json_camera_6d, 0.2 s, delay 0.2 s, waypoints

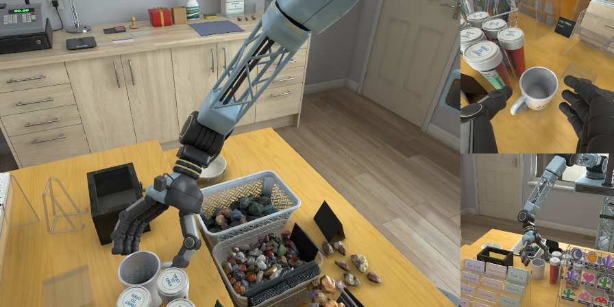R -161 208 678, -36 91 -22, -89 -27 36, 98, tips 0 -62 176, 30 59 178, 0 60 178, -30 59 178. Camera 767, 0 -82 -57
{"arm": {"position": [-0.161, 0.208, 0.678], "rotation": [-0.269, -0.329, -0.905, -0.893, -0.267, 0.363], "gripper": 0.098, "thumb": [0.000, -0.062, 0.176], "index": [0.030, 0.059, 0.178], "middle": [0.000, 0.060, 0.178], "ring": [-0.030, 0.059, 0.178]}}

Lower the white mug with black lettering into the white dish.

{"arm": {"position": [-0.173, 0.240, 0.671], "rotation": [-0.269, -0.328, -0.906, -0.891, -0.272, 0.363], "gripper": 0.074, "thumb": [0.000, -0.052, 0.176], "index": [0.030, 0.041, 0.178], "middle": [0.000, 0.048, 0.178], "ring": [-0.030, 0.041, 0.178]}}
